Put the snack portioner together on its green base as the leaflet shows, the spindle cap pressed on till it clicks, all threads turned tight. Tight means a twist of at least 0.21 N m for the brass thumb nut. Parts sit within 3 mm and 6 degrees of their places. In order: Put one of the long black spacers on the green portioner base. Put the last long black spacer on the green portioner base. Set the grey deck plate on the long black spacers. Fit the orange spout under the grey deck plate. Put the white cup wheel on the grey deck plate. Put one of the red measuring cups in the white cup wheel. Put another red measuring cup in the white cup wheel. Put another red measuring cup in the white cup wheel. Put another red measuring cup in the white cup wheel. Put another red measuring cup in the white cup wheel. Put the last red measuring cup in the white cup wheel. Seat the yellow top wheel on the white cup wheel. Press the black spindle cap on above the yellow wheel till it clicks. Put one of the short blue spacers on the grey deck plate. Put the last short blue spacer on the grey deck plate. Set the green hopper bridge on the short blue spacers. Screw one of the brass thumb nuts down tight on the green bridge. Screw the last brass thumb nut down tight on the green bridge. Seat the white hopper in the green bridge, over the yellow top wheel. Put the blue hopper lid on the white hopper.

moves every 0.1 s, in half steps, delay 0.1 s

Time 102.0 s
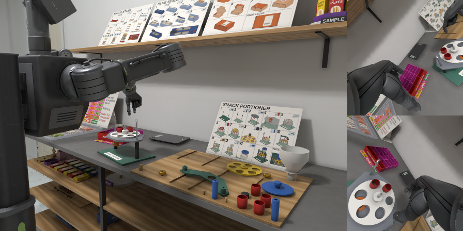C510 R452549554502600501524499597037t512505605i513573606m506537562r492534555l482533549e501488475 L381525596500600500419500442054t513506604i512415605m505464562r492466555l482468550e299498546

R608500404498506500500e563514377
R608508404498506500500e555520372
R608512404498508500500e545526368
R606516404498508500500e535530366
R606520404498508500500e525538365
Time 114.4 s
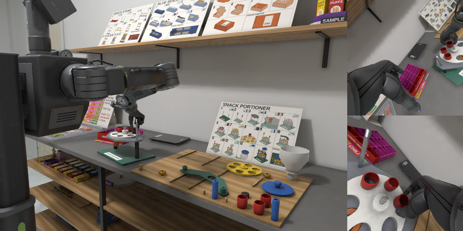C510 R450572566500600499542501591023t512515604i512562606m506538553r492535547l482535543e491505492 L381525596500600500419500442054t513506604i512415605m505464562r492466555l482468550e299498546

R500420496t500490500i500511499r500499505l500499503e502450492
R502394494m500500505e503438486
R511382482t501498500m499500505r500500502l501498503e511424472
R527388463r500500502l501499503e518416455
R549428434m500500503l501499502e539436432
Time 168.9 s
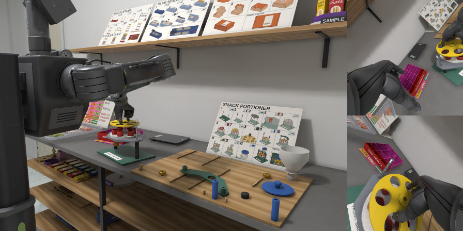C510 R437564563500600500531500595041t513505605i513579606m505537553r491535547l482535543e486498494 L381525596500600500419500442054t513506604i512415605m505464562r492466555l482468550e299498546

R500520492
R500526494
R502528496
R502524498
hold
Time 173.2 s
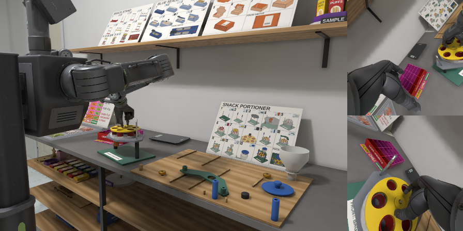C510 R438566564504600498530501595028t513511604i513567605m505536562r492534555l482532550e485498495 L381525596500600500419500442054t513506604i512415605m505464562r492466555l482468550e299498546

Rt500507500i500492499m500500499r500500499l501501499
Rt500502500i500498500m500501500r500500501l501500500
Ri500503500m500500501
Rm500500501r500500501
hold
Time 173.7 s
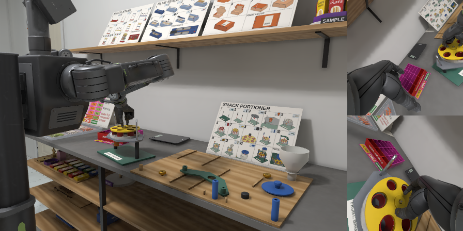C510 R438566564504600498530501595026t513513604i513566605m505537563r492534556l483532550e485498495 L380525596500600500419500442054t513506604i512415605m505464562r492466555l482468550e299498546

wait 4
R500504496
R500508496
R500510496
R502510498
R502510498
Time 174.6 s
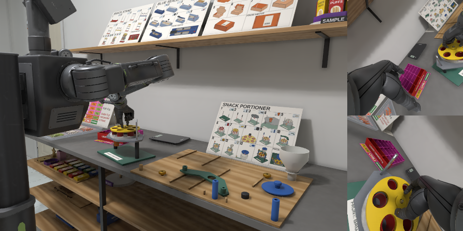C510 R438568563504600498530501595026t513513604i513566605m505537563r492534556l483532550e485499496 L380525596500600500419500442054t513506604i512415605m505464562r492466555l482468550e299498546

R500510498
R500498496
hold
hold
hold
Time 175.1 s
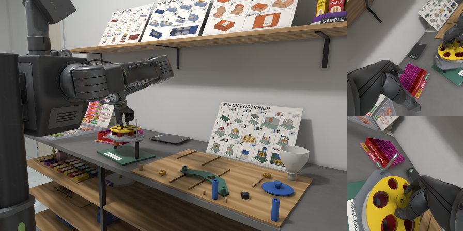C510 R438568564504600498530501595026t512513604i513566605m505537563r492534556l483532550e485499496 L381525596500600500419500442054t513506604i512415605m505464562r492466555l482468550e299498546

Ri500500501
hold
hold
R502500498500498500500
R502502498500496500500
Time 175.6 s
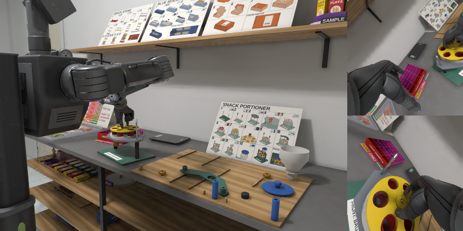C510 R438568563504600498530501595026t513513604i513566606m505537563r492534556l483532550e485499496 L380525596500600500419500442054t513506604i512415605m505464562r492466555l482468550e299498546

R502502498500494500500
hold
R500502496500494500500i500500499
hold
R500502496500496500500
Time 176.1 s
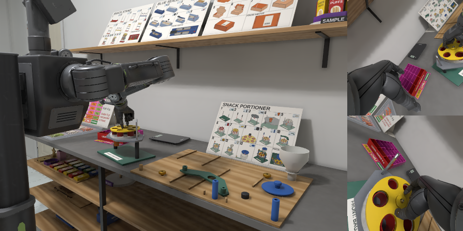C510 R438568563505600498526500597026t513513604i513566605m505537563r492534556l483532550e486499495 L380525596500600500419500442054t513506604i512415605m505464562r492466555l482468550e299498546

hold
hold
R500488498
R502478498
R502468498
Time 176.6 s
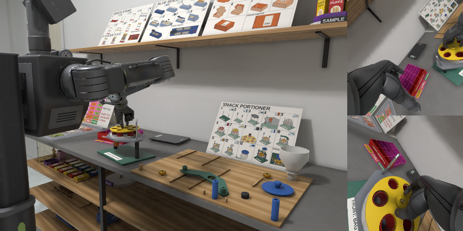C510 R438567564505600498525500597026t513513604i513566605m505537563r492534556l483532550e486499495 L381525596500600500419500442054t513506604i512415605m505464562r492466555l482468550e299498546

R502468496
R500476496
hold
hold
hold
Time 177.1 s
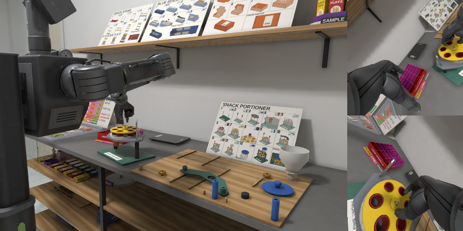C510 R438563563505600498525500597026t513513604i513566605m505537563r492534556l483532550e486497494 L380525596500600500419500442054t513506604i512415605m505464562r492466555l482468550e299498546

R504476494t500497500i500503500
R511452486t500496500i500504500
R533434467500498502500t500496500e534462459
R556432446e551456436
R577448425500498502500
R589468412
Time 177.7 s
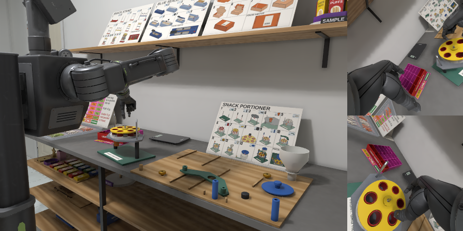C510 R444552558504600499524500597032t512509604i513570605m505537563r492534556l483532550e494490484 L380525596500600500419500442054t513506604i512415605m505464562r492466555l482468550e299498546

R594490404500498502500
R596504404e571508381
R598516404e563518377
R598522404498498500500e555520370
R596528402
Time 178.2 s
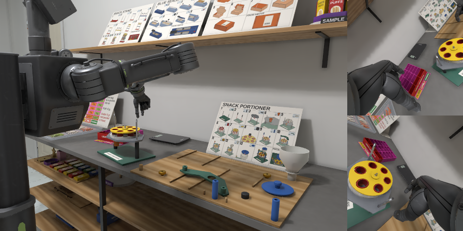C510 R464551539503600500523499597032t512509604i513570605m505537563r492534556l483532550e510492459 L381525596500600500419500442054t513506604i512415605m505464562r492466555l482468550e299498546

R596532404498498500500
R594534404498498502500
R594536406
R592538406
R592540408500498500500
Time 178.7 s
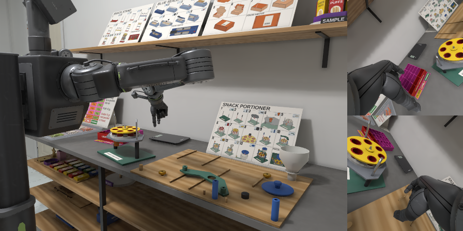C510 R484558520502600499522500598032t512509604i513570605m505537563r492534556l483532550e515501428 L381525596500600500419500442054t513506604i512415605m505464562r492466555l482468550e299498546

R592542408
R592542408500498500500
R590544408
R590542410500498500500
R590542410
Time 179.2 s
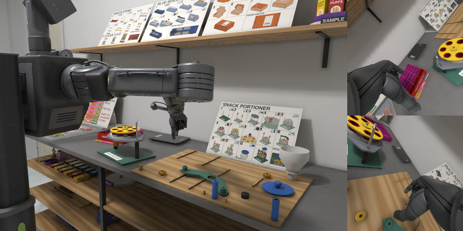C510 R504567501501600500520500598032t512509604i513570605m505537563r492534556l483532550e509511402 L381525596500600500419500442054t513506604i512415605m505464562r492466555l482468550e299498546

R590542410500498500500e455528426
R590542410e457528436
R590542410500498500500
R590542408
R590542408500498500500
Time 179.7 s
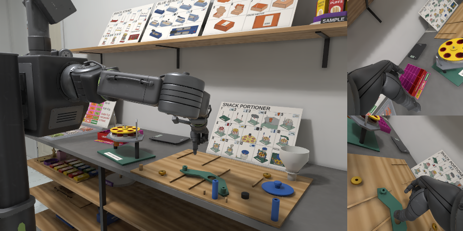C510 R524576482501600500519500598032t512509604i513570605m505537563r492534556l483532550e500516388 L381525596500600500419500442054t513506604i512415605m505464562r492466555l482468550e299498546

R592542408
R590542410500498500500
R590542410
R590542410498498500500
R587542414e519490521
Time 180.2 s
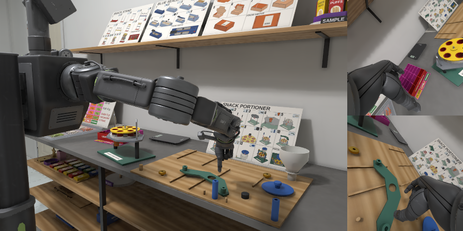C510 R544586463500600501518499598032t512509604i513570605m505537563r492534556l483532550e498518386 L381525596500600500419500442054t513506604i512415605m505464562r492466555l482468550e299498546

R581544421e525482531
R562544437e532480537
R542540458500500498500e530484537
R521528477e517492525
hold
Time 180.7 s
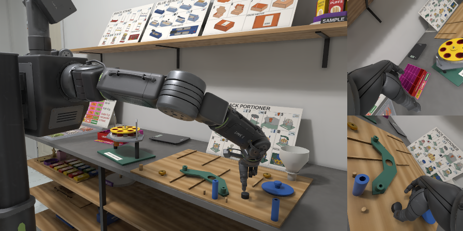C510 R559595449499600500517500599032t512509604i513570605m505537563r492534556l483532550e503514393 L381525596500600500419500442054t513506604i512415605m505464562r492466555l482468550e299498546

hold
hold
hold
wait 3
R496498500
hold
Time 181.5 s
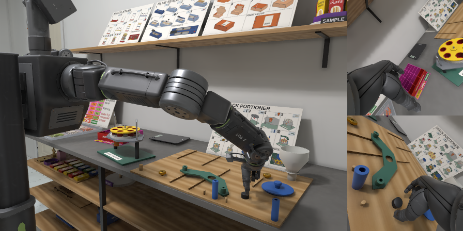C510 R559596449500600500517500599032t512509604i513570605m505537563r492534556l483532550e503514393 L381525596500600500419500442054t513506604i512415605m505464562r492466555l482468550e299498546

hold
hold
R498520500t500504500i500497500
R498538500t500506500i500495500
R498536500i500495500
Rt500504500i500495500
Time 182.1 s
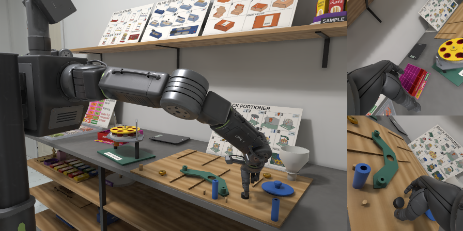C510 R559600449500600500517500599026t513513604i513566605m505537563r492534556l483532550e505515396 L381525596500600500419500442054t513506604i512415605m505464562r492466555l482468550e299498546

R498504500500500498500t500504500i500495500
Rt500504500
Rt500504500i500496500
Rt500504500i500496500
Rt500504500i500496500
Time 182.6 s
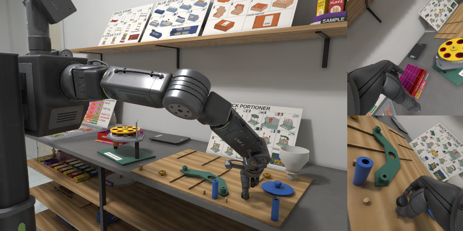C510 R559602449500600500517500599017t513518604i513560605m505537563r492534556l483532550e505515396 L381525596500600500419500442054t513506604i512415605m505464562r492466555l482468550e299498546

Rt500504500i500496500
Rt500504500i500496500
Rt500499500i500498500
Rt500504499i500497499m500500499r500500499
Rt500509498i501493498m500500497r500500498l500500498
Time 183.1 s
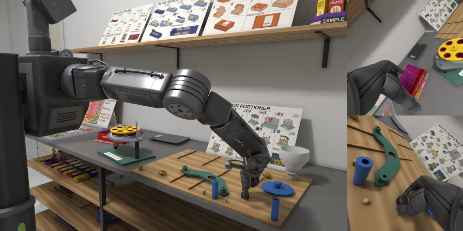C510 R559602449500600500517500599013t513521605i513557605m505537563r492534556l483532550e505515396 L381525596500600500419500442054t513506604i512415605m505464562r492466555l482468550e299498546

Rt501513497i502490497r500500497
Rt501511497m500500497l501500498
Rt501511497i501489497m500500497r500500498l501500498
Rr500500498
R498488500t502518494i503481494m500500497r500500498l500500498
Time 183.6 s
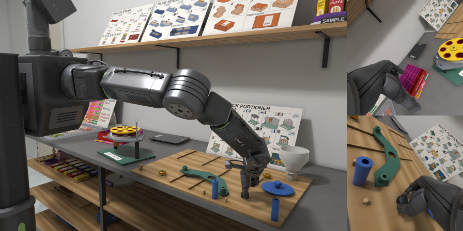C510 R559602449500600500517500599011t513523604i513556605m505537558r492534552l483533547e505515396 L381525596500600500419500442054t513506604i512415605m505464562r492466555l482468550e299498546

R498468500t503528488i505472488r500500498l500500498
R491444516t503530487i505471486m500500497r500500498l500500498
R480424541i504471486r500500498
R467422569m500500498r500501498l500501499
R458430594m500501498l500501499
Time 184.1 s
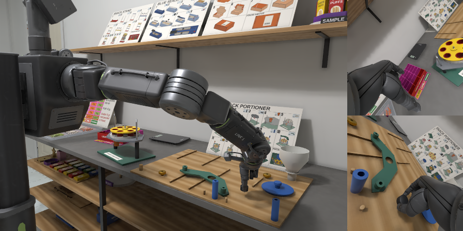C510 R556591455500600500517500599009t513524604i513555605m505537554r492534549l482533544e502514391 L381524596500600500419500442054t513506604i512415605m505464562r492466555l482468550e299498546

R452444610
R449454620
R445460622r500501499l500501499
R443460622
R439460619
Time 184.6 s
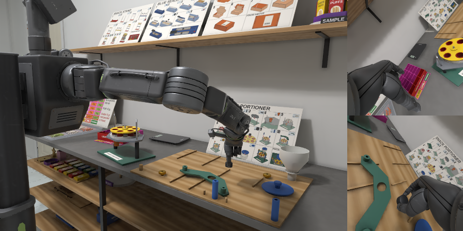C510 R547582477500600499517501599010t513524604i513555605m505538553r492535548l482534543e506512397 L381525596500600500419500442054t513506604i512415605m505464562r492466555l482468550e299498546

R433460615
R426462611r499501499l500501500
R420460607
R416460603
R410460598
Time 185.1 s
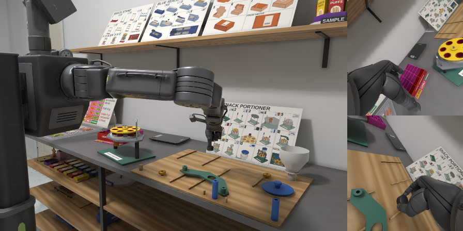C510 R532574501500600500517500599010t513524604i513555605m505538553r491536547l482535543e512511410 L381525596500600500419500442054t513506604i512415605m505464562r492466555l482468550e299498546

R404460592e521486571
R399460586e519482573 Le502494500
R393460580e515478579
R391460572e513482578
R387460569e509482584 Le502504502
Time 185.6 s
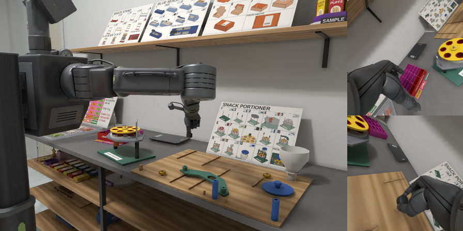C510 R511565520500600500517500599010t513524604i513555605m505538553r491536547l482535543e515508425 L381525596500600500419500442054t513506604i512415605m505464562r492466555l482468550e299497546

R385460567
R385462567
R385460567
R385460567
R385460567e479470613
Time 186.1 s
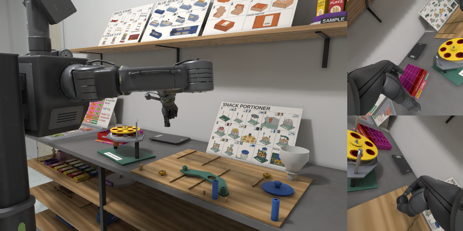C510 R487557535501600500517500598010t513524604i513555605m505538553r491536547l482535543e515504446 L381525596500600500419500442054t513506604i512415605m505464562r492466555l482468550e299498546

R385462567
R385464565
R387468565
R387474565e444478610
R389486565
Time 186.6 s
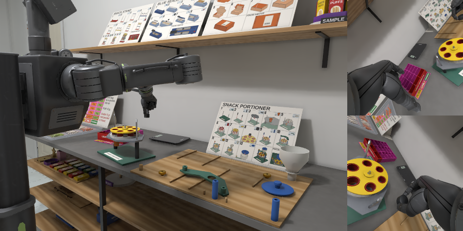C510 R462550549501600499517500599010t513524604i513555605m505538553r491536547l482535543e506498471 L381525596500600500419500442054t513506604i512415605m505464562r492466555l482468550e299498546

R390498562
R400520556
R416548547
R441566532
R467570517e473538533
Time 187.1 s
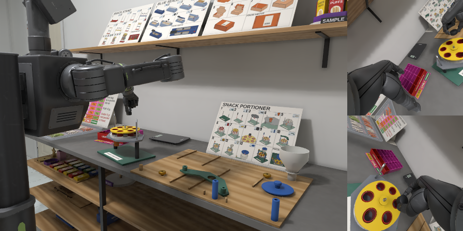C510 R440553562501600499517501599010t513524604i513555605m505538553r491536547l482535543e492501490 L380525596500600500419500442054t513506604i512415605m505464562r492466555l482468550e299498546

R488554504e489526514
hold
R502512496
hold
hold
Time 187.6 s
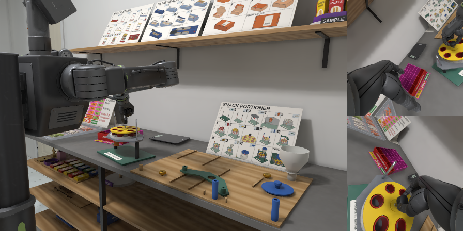C510 R437562564500600500517500599010t513524604i513555605m505538553r491536547l482535543e491504492 L381525596500600500419500442054t513506604i512415605m505464562r492466555l482468550e299498546

hold
hold
hold
R502498496
R504498496
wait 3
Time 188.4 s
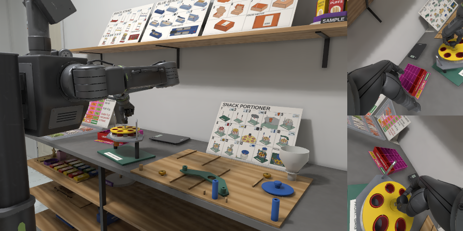C510 R438562564500600500517500599010t513524604i513555605m505538553r491536547l482535543e491504491 L381525596500600500419500442054t513506604i512415605m505464562r492466555l482468550e299498546

R500500496
R500504494502500498500
R500506492
R500510494502500498500
R500510496
R500512496
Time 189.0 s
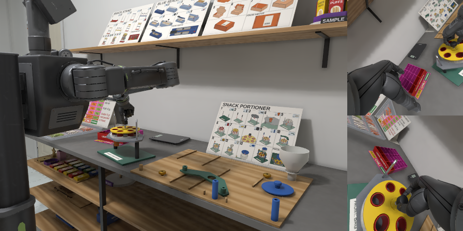C510 R438563563501600501517499599010t513524604i513555605m505538553r491536547l482535543e491505491 L380525596500600500419500442054t513506604i512415605m505464562r492466555l482468550e299498546

R500512496
R500512496
R500512498
R500512498
R500512498
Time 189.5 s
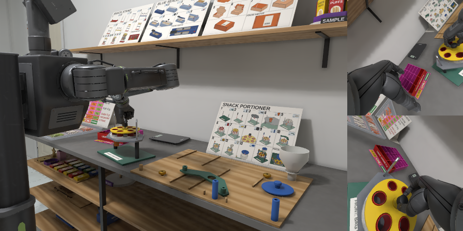C510 R438566563501600501517499599009t513524604i513555605m505538553r491536547l482535543e491507492 L381525596500600500419500442054t513506604i512415605m505464562r492466555l482468550e299498546

hold
R502502496
hold
hold
hold
R500502498
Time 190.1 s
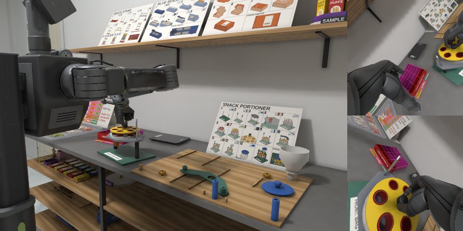C510 R438567563501600501517499599009t513524604i513555605m505538553r491536547l482535543e491507492 L380525596500600500419500442054t513506604i512415605m505464562r492466555l482468550e299498546

R500504498
R500506498
R502510496
R502512498
R502514498
hold
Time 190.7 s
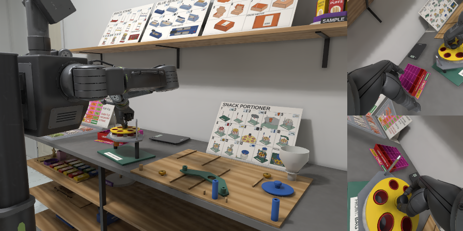C510 R438568563501600501517499599009t513525604i513555605m505538553r491536547l482535543e491508492 L380525596500600500419500442054t513506604i512415605m505464562r492466555l482468550e299498546

hold
R500506496t502522492i504477491
R500500496t500508498i501492498
Rt500499500i500501500
Rt500499500
Rt500498500i500501500
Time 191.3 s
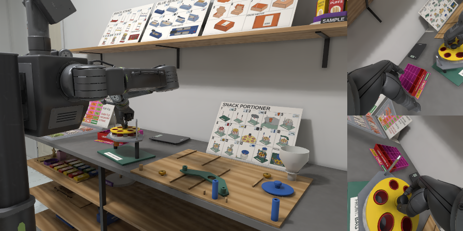C510 R438568563501600501517499599012t513523604i512557605m505538553r491536547l482535543e491508492 L381525596500600500419500442054t513506604i512415605m505464562r492466555l482468550e299498546

R502498496t500498500i500501500
R502486496t500493500i500505500m500500501r500499501l500499501
R502478498t500492500i500509500m500499505l500500502
R500478498i500507500m500498506r500499505l500499503
Ri500502500m500499506r500499504l501498505
